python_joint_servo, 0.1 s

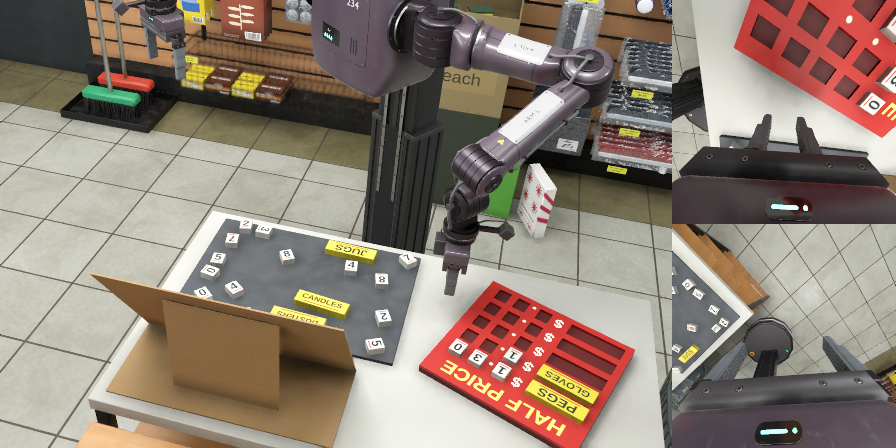R joints -39 143 52 106 -77 36 150, 462 -202 331, 0 0 -100, 0 -100 0, 110. L joints 86 114 -111 119 -68 -10 41, 229 486 63, 0 0 -100, 78 63 0, 35. Torso joints 775. Base. Camera 1156 1171 1084, -52 -59 -62, -77 63 5
right.servo_j([-0.677, 2.492, 0.915, 1.857, -1.341, 0.635, 2.619])
right.gripper.move(0.110)
left.servo_j([1.504, 1.996, -1.929, 2.073, -1.185, -0.177, 0.722])
left.gripper.move(0.035)
torso.move(0.775)
base.move(0.000, 0.000, 0.000)

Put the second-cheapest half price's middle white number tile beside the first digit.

right.servo_j([-0.678, 2.492, 0.915, 1.857, -1.340, 0.634, 2.619])
left.servo_j([1.462, 1.968, -1.943, 2.251, -1.165, -0.262, 0.543])
